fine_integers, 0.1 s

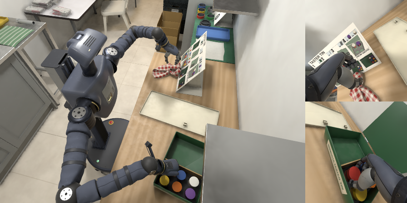R 513 -331 69, 1 0 -100, 92 39 1, 27, tips 15 18 124, 15 75 125, 7 45 63, -10 43 56, -22 42 51. L 450 329 205, 0 0 -100, -100 0 0, 40, tips 15 -19 124, 21 -74 125, 4 -75 125, -12 -75 122, -28 -77 109. Base. Camera 470 -594 1002, -10 58 -81, 99 16 0
51350,-33106,6872,17395,26121,116,2718,1461,1804,12415,1469,7526,12540,651,4518,6267,-1042,4251,5602,-2204,4187,5072,45042,32945,20473,22223,-22204,-13,4039,1514,-1911,12418,2099,-7446,12516,413,-7455,12484,-1243,-7475,12167,-2759,-7692,10903,0,0,0

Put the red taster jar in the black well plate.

51348,-33092,6284,17400,26110,133,1165,1538,2955,12241,1586,6410,12363,653,4437,6322,-1063,4273,5587,-2148,4145,5099,45040,32963,20465,22226,-22210,-7,4017,1468,-1941,12373,2097,-7465,12518,411,-7381,12452,-1245,-7460,12166,-2747,-7708,10902,2,0,-1
